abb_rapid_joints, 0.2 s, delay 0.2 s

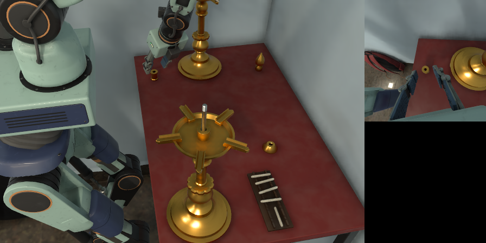R joints 8 53 35 134 37 3 -132, 265 272 789, -19 46 -87, 93 37 -1, 49. Torso joints 374. Base. Camera 193 -650 1466, 12 69 -71, 99 -17 0
MoveAbsJ [7.8,53.2,35.5,133.6,36.6,3.3,-132.1], vmax, fine, tool0;
g_MoveTo 49.4;
Set_torso [374.3];
Set_base [0.0,0.0,0.0];

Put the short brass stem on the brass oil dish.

MoveAbsJ [8.4,54.4,36.2,133.6,36.1,1.9,-132.5], vmax, fine, tool0;
Set_base [-0.1,-0.1,0.0];
